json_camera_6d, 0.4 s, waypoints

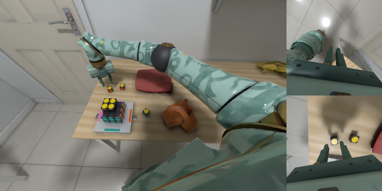R -203 -70 540, 0 61 79, 92 -31 24, 36. L -387 185 195, 0 62 78, -43 -71 56, 12. Base. Head -30 52. Camera 450, 0 -61 -79
{"right": {"position": [-0.203, -0.070, 0.540], "rotation": [-0.395, -0.725, 0.565, 0.919, -0.315, 0.239], "gripper": 0.036}, "left": {"position": [-0.387, 0.185, 0.195], "rotation": [-0.904, 0.336, -0.264, -0.427, -0.708, 0.562], "gripper": 0.012}, "base": [0.000, 0.000, 0.000], "head": [-0.522, 0.909]}

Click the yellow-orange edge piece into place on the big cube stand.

{"right": {"position": [-0.203, -0.045, 0.573], "rotation": [-0.396, -0.732, 0.555, 0.918, -0.313, 0.243], "gripper": 0.036}, "left": {"position": [-0.387, 0.185, 0.195], "rotation": [-0.904, 0.337, -0.264, -0.428, -0.708, 0.562], "gripper": 0.012}, "base": [0.000, 0.000, 0.000], "head": [-0.522, 0.909]}
